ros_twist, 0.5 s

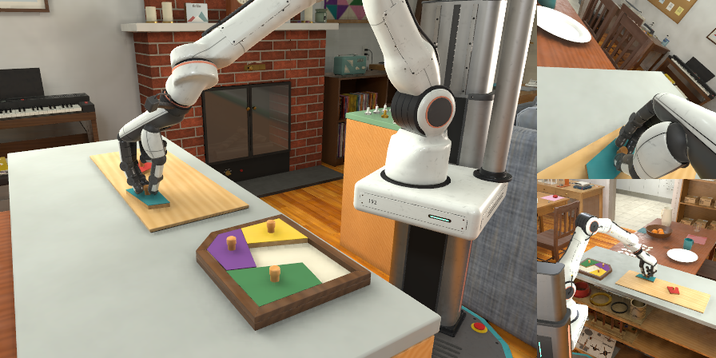R 565 -427 43, 1 -1 -100, 20 -98 1, 8, tips 22 50 177, 33 80 178, 9 79 179, -14 57 94, -30 56 85. Camera 1090 338 369, -74 -59 -34, -62 78 -1

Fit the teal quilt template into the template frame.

twist: {linear: {x: 0.001, y: 0.001, z: 0.013}, angular: {x: 0.00, y: 0.00, z: 0.00}}
gripper: {position: 0.000}
thumb: {thumb_x: 0.000, thumb_y: 0.013, thumb_z: -0.004}
index: {index_x: 0.000, index_y: -0.004, index_z: -0.001}
middle: {middle_x: 0.000, middle_y: -0.003, middle_z: -0.002}
ring: {ring_x: 0.000, ring_y: 0.001, ring_z: -0.006}
little: {little_x: 0.001, little_y: 0.001, little_z: -0.007}
